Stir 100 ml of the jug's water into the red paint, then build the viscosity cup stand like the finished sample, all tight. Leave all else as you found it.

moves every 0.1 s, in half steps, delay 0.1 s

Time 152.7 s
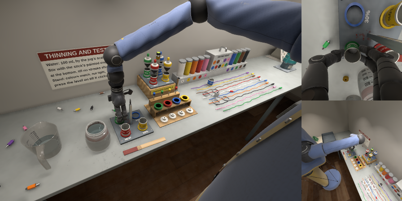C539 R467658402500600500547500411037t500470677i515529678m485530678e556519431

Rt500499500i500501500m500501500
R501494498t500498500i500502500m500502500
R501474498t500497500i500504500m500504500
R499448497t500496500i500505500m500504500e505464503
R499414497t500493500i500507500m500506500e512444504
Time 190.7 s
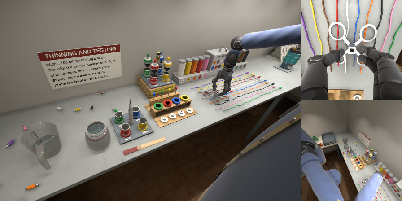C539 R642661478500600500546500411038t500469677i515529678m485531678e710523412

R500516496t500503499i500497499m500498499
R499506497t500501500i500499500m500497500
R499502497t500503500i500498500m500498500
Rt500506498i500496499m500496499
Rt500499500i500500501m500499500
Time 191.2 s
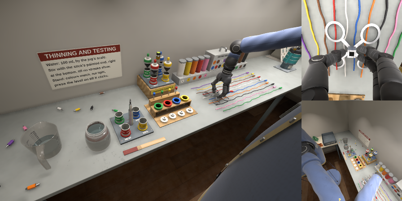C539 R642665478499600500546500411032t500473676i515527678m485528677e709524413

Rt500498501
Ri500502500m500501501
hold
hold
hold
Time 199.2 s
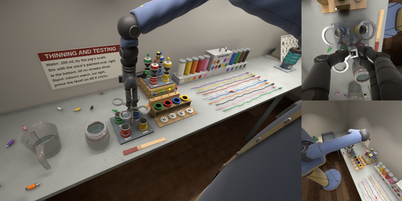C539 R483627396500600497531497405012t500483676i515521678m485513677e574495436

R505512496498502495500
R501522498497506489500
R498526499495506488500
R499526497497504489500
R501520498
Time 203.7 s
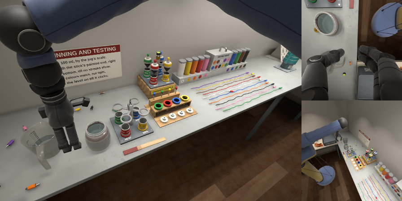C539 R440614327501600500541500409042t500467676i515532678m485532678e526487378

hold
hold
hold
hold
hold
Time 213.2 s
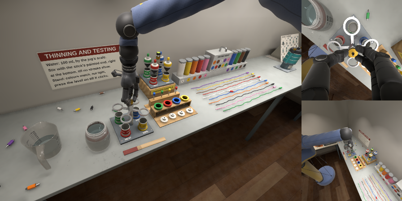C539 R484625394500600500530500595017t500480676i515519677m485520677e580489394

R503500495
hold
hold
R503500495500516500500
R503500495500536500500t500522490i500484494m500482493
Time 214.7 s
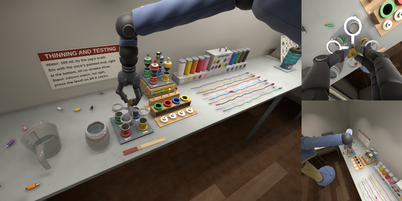C539 R483626396500600500590500456015t500481676i515518677m485519677e584501396

R501498494499602502500
R501498494499602502500
R501500494499602502500e505526503
R501498494499602502500
R501498494501602503500
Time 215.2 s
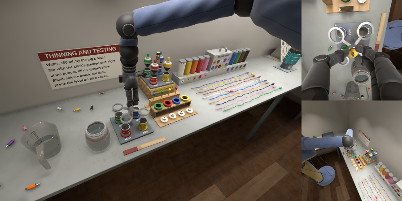C539 R484626396500600500519500402015t500481676i515518677m485519677e586506396

R501500494500602500500e504522502
R501498494500602500500
R499498493499602502500
R499498493501600503500e506520501
R499498493500598500500
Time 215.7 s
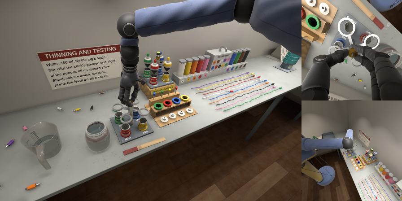C539 R485626396500600500433500425015t500481676i515518677m485519677e588510397

R499498493500598500500
R499498493499598502500e504520500
R499498493501598503500
R499498493500598500500
R499498493500598500500
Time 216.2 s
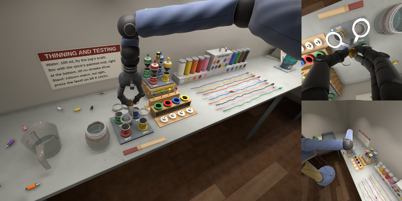C539 R485626395500600500400500505015t500481676i515518677m485519677e588515397

R499498493499598502500
R499498493499598502500e504508500
R498498495499596502500
R498498495500584500500
R498498495500568500500
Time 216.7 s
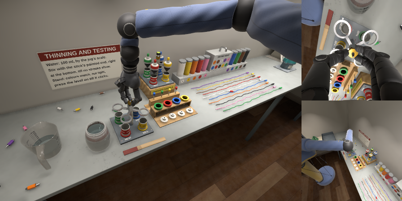C539 R485626395500600500438500578015t500481676i515518677m485519677e589518397

R500498496500540500500
R500498496500516500500
Re489434499
hold
hold
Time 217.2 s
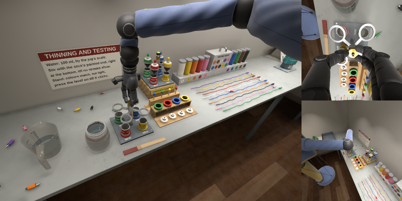C539 R484626394500600500454500589015t500481675i515518677m485519677e587511397

hold
hold
R502498496500496500500t500519492i500485495m500483494e498492499
R502498496500494500500t500503499i500497499m500497499e498486499
R502498496500490500500t500499500i500501500m500501500e498486499
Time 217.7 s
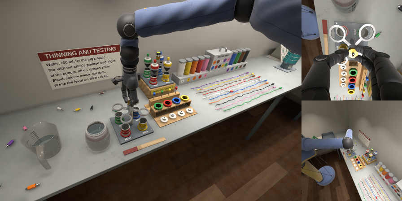C539 R484626394500600500452500588016t500481676i515519677m485520677e587508396

R502498496500480500500t500498500i500502500m500502500e492484498
R501498498501460498500t500497500i500503500m500503500
R501498498501440498500t500495500i500504500m500504500
R501498498500422500500t500494500i500505500m500505500e496486498
R501496498500408500500m500505500
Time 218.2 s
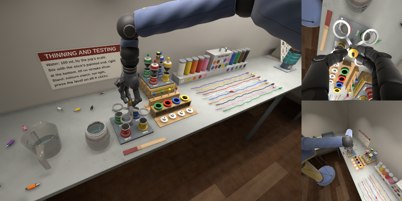C539 R485626395500600500420500560027t500475676i515524677m485525678e586504396

R500494500501402498500m500502501
R500496500501400498500t500499501e492484498
R500496500501400498500
R500496500501400498500m500499500e490480497
R499498497501400498500
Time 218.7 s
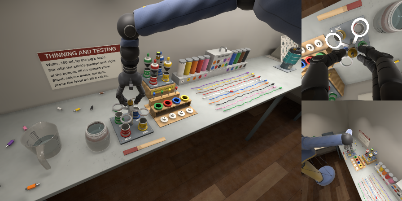C539 R485626395500600500404500473032t500472677i515526678m485527678e584498395

R498494499500404500500e494498499
R498496499500410500500
R498498499501410498500
R497496496501404498500e486484497
R496496495501402498500
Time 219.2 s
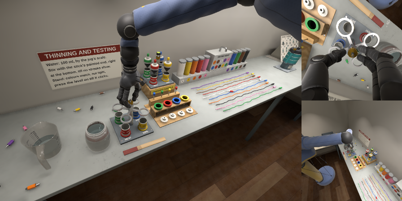C539 R484626396500600500459500409032t500472677i515526678m485527678e582495395

R497496496501400498500e488480496
R499498497500400500500
R499496497500400500500e491478495
R499496497501400498500
R497496494503400499500
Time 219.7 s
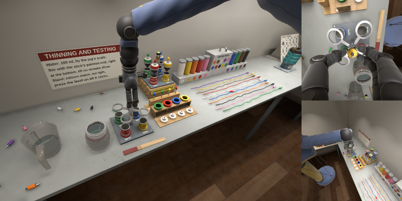C539 R484626396500600500547500412032t500472677i515526678m485527678e579489393

R497496494502400501500e485482494
R500496496500400500500
R500496496501400498500
R500496496501400498500e481476492
R500496496501400498500
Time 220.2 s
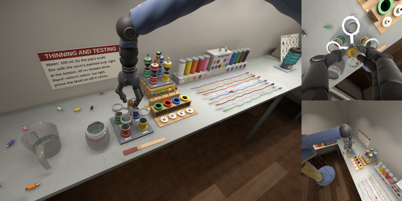C539 R483626395500600500599500485032t500472677i515526678m485527678e576482391

R500496496501400498500
R501496494500400500500e482476491
R503498495500400500500
R502496496501400498500
R503498495501400498500
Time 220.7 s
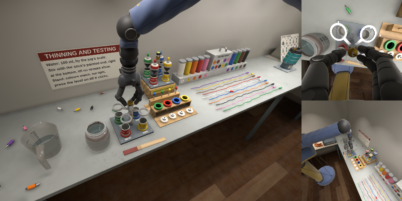C539 R484626394500600500572500570032t500472677i515526678m485527678e572474389

R500496496501404498500
R502496496500416500500e504514505
R502496496500434500500e525540516
R505498498500464500500
hold
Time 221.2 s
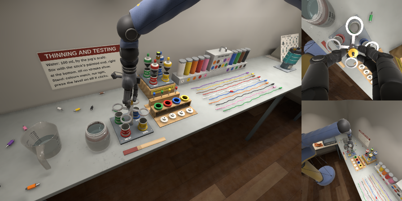C539 R484626394499600500514500599032t500472677i515526678m485527678e574476389

R498496495500498500500
hold
hold
R501498498
Rt500506500i500496501m500494500e502514505
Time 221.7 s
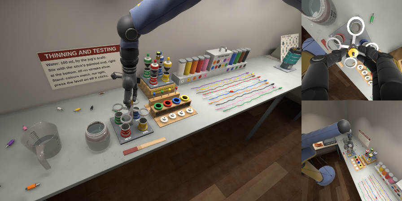C539 R484626394499600500513500599032t500472677i515526678m485527678e574476389

R501498498500504500500e507522508
R499498497500506500500t500506500i500496501m500494500e509528509
R499496497500510500500t500506500i500494500m500494500e509530509
R499496497500518500500t500506500i500494500m500494500e512536511
R499496497502532501500t500502499i500498499m500499499e519552515
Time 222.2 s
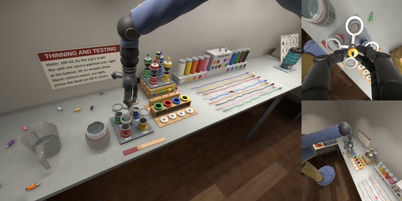C539 R484626394500600500521500598019t500479678i515521679m485520679e577482391

R499498497502550501500t500511495i500491496m500492496
R497498496500574500500t500524488i500481492m500482492
R496496498500592500500t500528486i500478491m500479491
R496496498499600502500t500528486i500478491
R498494499499602502500t500531484i500475490m500477490
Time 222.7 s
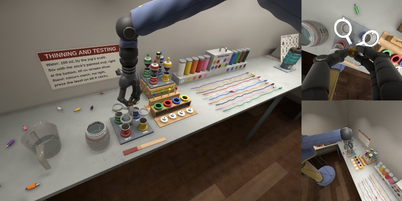C539 R483626395500600500579500562015t500481676i515520678m485518677e580491394

R498494499499602502500t500533482i500474488m500475489e504524505
R500494500502600501500
R500494500502598501500
R501494498499594502500i500474489
R501494498499592502500e504512502
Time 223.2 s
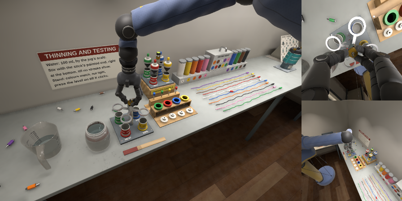C539 R483626395500600500597500476015t500481676i515519678m485517677e583497395

R501494498499594502500e500502500
R501494498500598500500
R503494499500600500500
R504494497502600501500e512520504
R504494497501600503500
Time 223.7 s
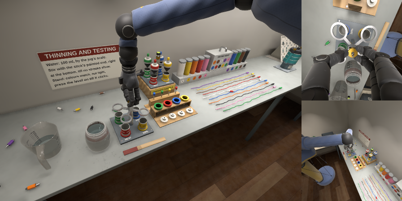C539 R483626396500600500542500409015t500481676i515519678m485517677e584500396

R504494497499600502500
R505492496499602502500e504522502
R503492495500602500500e504516502
R503492495500600500500e504518502
R504492493500600500500e504520502
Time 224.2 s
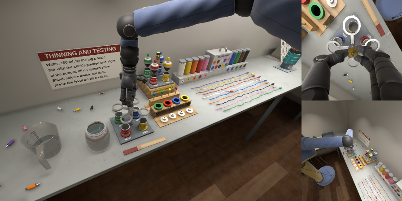C539 R484626396500600500453500412015t500481676i515519678m485517677e586505396

R504492493502598501500e508518502
R502492492502596501500e508518502
R502492492499596502500e506518501
R502492492499596502500
R500492491500596500500
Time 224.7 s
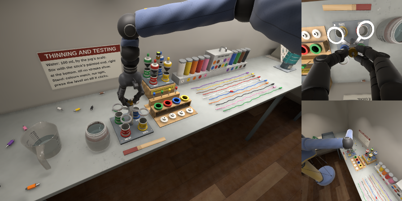C539 R485626396500600500402500482015t500481676i515519678m485517677e588510397

R500492491500596500500e497518501
R499492490499596502500e500514500
R498492492499596502500e500518500
R498492492499594502500e502510501
R498492492500584500500e496478500
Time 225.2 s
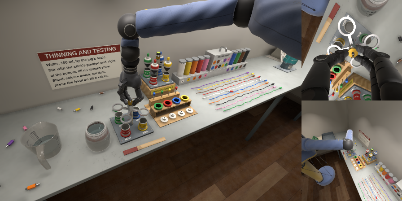C539 R485626395500600500424500564015t500481676i515520678m485517677e589514397

R497492494500570500500e488456498
R498490495500540500500e492468498
R498492495500514500500e494486499
hold
hold
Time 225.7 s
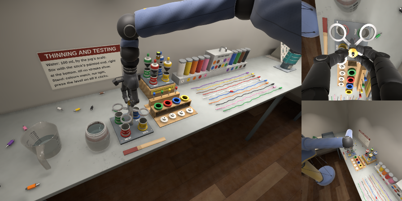C539 R485626395500600500449500586015t500482676i515520678m485518677e587507396

hold
R500492496500498500500t500522490i500482493m500483493e500496500
R500492496500494500500t500505498i500496499m500496499e498486499
R500492496500488500500t500499500i500501500m500501500e490476497
R499492497500480500500t500498500i500502500m500502500e490478497
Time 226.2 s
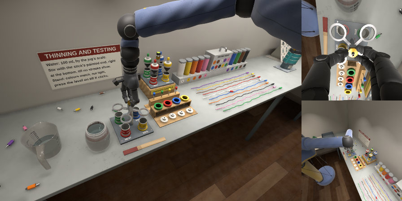C539 R485626395500600500445500584018t500480676i515522678m485519678e586504396

R499492497500462500500t500497500i500502500m500503500e492488498
R501494498500442500500t500495499i500504499m500505499e496488498
R503498499501422498500t500494500m500506500
R501498498501408498500i500503500m500506500
R500498500501406498500m500503500e492486498
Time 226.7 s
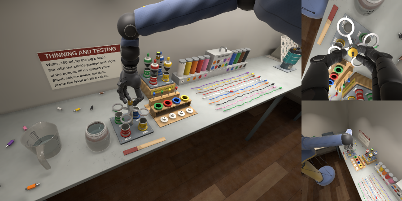C539 R485626395500600500408500540030t500473676i515526678m485526678e585499395

R500496500501410498500m500501500
R500496500501410498500e500496500
R499498497500406500500
R498496499500404500500
R498496499501402498500e486484497
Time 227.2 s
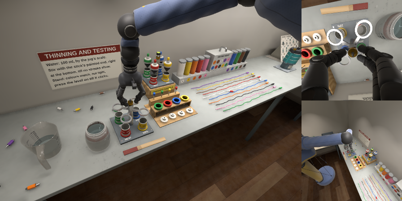C539 R485626396499600500410499457032t500472676i515526678m485527678e584496395

R498496499501400498500
R496496498501400498500e488480496
R499496497501402498500
R499496497501402498500e487478495
R497496496500400500500
